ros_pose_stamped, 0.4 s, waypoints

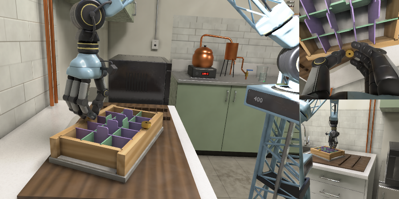R 749 -200 110, -1 -1 -100, 85 52 -1, 23, tips 0 -23 176, 30 14 176, 0 24 178, -30 15 176. Camera 865 461 331, -42 -87 -26, -90 42 6
pose: {position: {x: 0.7493, y: -0.2000, z: 0.1096}, orientation: {x: -0.489, y: -0.872, z: 0.006, w: 0.003}}
gripper: {position: 0.0234}
thumb: {thumb_x: 0.0000, thumb_y: -0.0227, thumb_z: 0.1758}
index: {index_x: 0.0303, index_y: 0.0140, index_z: 0.1761}
middle: {middle_x: 0.0000, middle_y: 0.0240, middle_z: 0.1784}
ring: {ring_x: -0.0303, ring_y: 0.0147, ring_z: 0.1760}

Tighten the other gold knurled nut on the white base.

pose: {position: {x: 0.7496, y: -0.1996, z: 0.1125}, orientation: {x: -0.385, y: -0.923, z: 0.005, w: 0.003}}
gripper: {position: 0.0274}
thumb: {thumb_x: 0.0000, thumb_y: -0.0248, thumb_z: 0.1753}
index: {index_x: 0.0303, index_y: 0.0167, index_z: 0.1761}
middle: {middle_x: 0.0000, middle_y: 0.0270, middle_z: 0.1785}
ring: {ring_x: -0.0303, ring_y: 0.0175, ring_z: 0.1760}
